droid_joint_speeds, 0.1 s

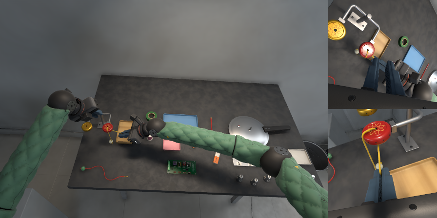R joints 67 -10 -91 70 -98 30 -18, 670 551 72, 0 83 -56, 100 0 0, 2. L joints -12 69 24 112 83 -76 -134, 651 634 247, 48 -26 -84, 41 -78 47, 13. Torso joints 738. Camera 130 299 995, 63 6 -78, 16 -99 5

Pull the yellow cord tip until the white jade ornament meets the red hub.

[0.14, 0.26, -0.11, 0.45, -0.40, 0.17, 0.66, 0.96, 0.00, 0.01, 0.11, 0.01, 0.05, -0.10, 0.00, 0.88, 0.001]
